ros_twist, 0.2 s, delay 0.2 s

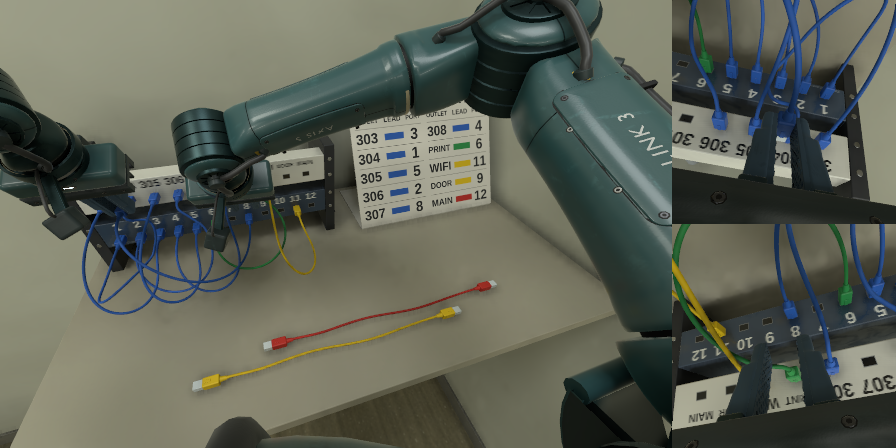R 544 8 166, 64 -5 -77, 8 100 0, 23. L 542 188 198, 53 -1 -85, 1 100 0, 13. Base. Head -17 39. Camera 111 -25 446, 74 -23 -63, -30 -95 0

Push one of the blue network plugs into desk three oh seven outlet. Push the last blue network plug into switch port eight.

right_twist: {linear: {x: -0.106, y: -0.172, z: 0.006}, angular: {x: 0.00, y: -0.01, z: -0.35}}
right_gripper: {position: 0.023}
left_twist: {linear: {x: 0.020, y: -0.188, z: -0.025}, angular: {x: 0.00, y: 0.00, z: 0.00}}
left_gripper: {position: 0.007}
cmd_vel: {linear: {x: 0.000, y: 0.000}, angular: {z: 0.00}}
head: {pan: 0.00, tilt: 0.00}
